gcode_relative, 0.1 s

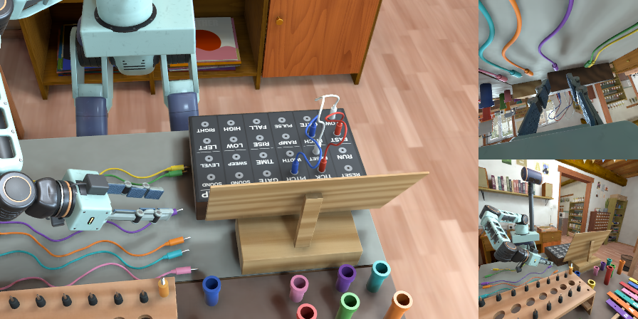R 551 59 56, -27 80 -53, -95 -32 0, 42. Base. Camera 1192 105 933, -64 11 -76, 11 99 5

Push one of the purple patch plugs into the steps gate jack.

G91 G1 X-0.7 Y1.6 Z-3.6 A0.0 B0.0 C0.0 S21.4
